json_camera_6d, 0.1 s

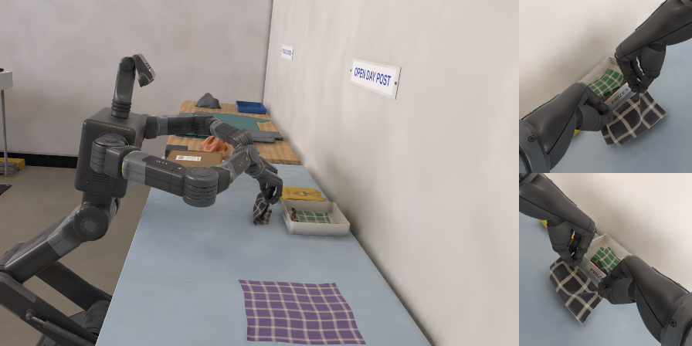R 36 94 1757, -4 88 47, 92 -15 36, 0, tips 15 39 125, 21 52 126, 4 49 125, -13 47 121, -28 49 109. L 28 69 1844, -1 100 9, -98 -2 20, 0, tips 15 -41 125, 21 -50 126, 4 -50 126, -12 -47 122, -28 -49 110. Base. Camera 674, 10 -96 -28
{"right": {"position": [0.036, 0.094, 1.757], "rotation": [-0.384, -0.452, 0.805, 0.922, -0.150, 0.356], "gripper": 0.000, "thumb": [0.015, 0.039, 0.125], "index": [0.021, 0.052, 0.126], "middle": [0.004, 0.049, 0.125], "ring": [-0.013, 0.047, 0.121], "little": [-0.028, 0.049, 0.109]}, "left": {"position": [0.028, 0.069, 1.844], "rotation": [-0.204, 0.083, -0.975, -0.979, -0.024, 0.203], "gripper": 0.000, "thumb": [0.015, -0.041, 0.125], "index": [0.021, -0.050, 0.126], "middle": [0.004, -0.050, 0.126], "ring": [-0.012, -0.047, 0.122], "little": [-0.028, -0.049, 0.110]}, "base": [0.000, 0.000, 0.000]}

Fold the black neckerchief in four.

{"right": {"position": [0.033, 0.063, 1.748], "rotation": [-0.389, -0.444, 0.807, 0.921, -0.173, 0.349], "gripper": 0.000, "thumb": [0.017, 0.059, 0.118], "index": [0.020, 0.040, 0.122], "middle": [0.004, 0.046, 0.123], "ring": [-0.013, 0.047, 0.121], "little": [-0.028, 0.049, 0.109]}, "left": {"position": [0.025, 0.037, 1.835], "rotation": [-0.209, 0.090, -0.974, -0.978, -0.001, 0.210], "gripper": 0.000, "thumb": [0.017, -0.059, 0.118], "index": [0.020, -0.040, 0.122], "middle": [0.005, -0.045, 0.123], "ring": [-0.012, -0.047, 0.122], "little": [-0.028, -0.049, 0.110]}, "base": [0.000, 0.000, 0.000]}
